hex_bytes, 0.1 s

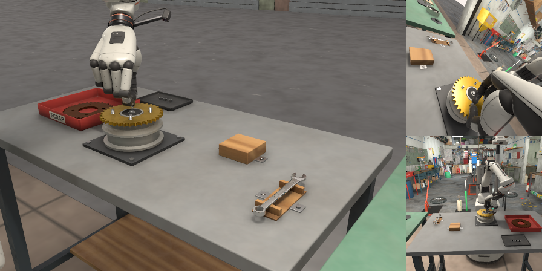R -189 322 961, 1 100 -1, -4 -1 -100, 0, tips 24 51 155, 26 79 157, 9 64 89, -15 61 80, -31 60 73. Base. Camera 409, -1 39 92, 100 1 0

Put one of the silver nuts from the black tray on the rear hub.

7FA7F78078097FDA8EFFF800800800800800800800800800800800800800800800800800800
